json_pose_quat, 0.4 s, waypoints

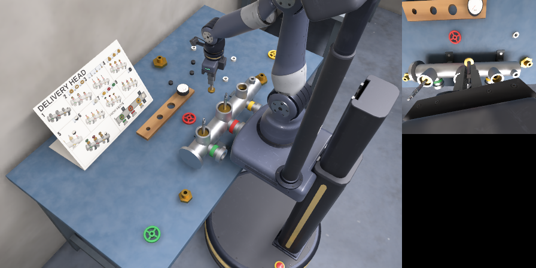R 363 -4 1021, 0 0 -100, 28 -96 0, 11. Base. Camera -166 812 2026, 33 -48 -81, -81 -59 2
{"arm": {"position": [0.363, -0.004, 1.021], "rotation": [0.000, 0.990, 0.140, 0.002], "gripper": 0.011}, "base": [0.000, 0.000, 0.000]}

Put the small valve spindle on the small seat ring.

{"arm": {"position": [0.291, -0.100, 1.044], "rotation": [0.003, 0.990, 0.140, 0.000], "gripper": 0.000}}
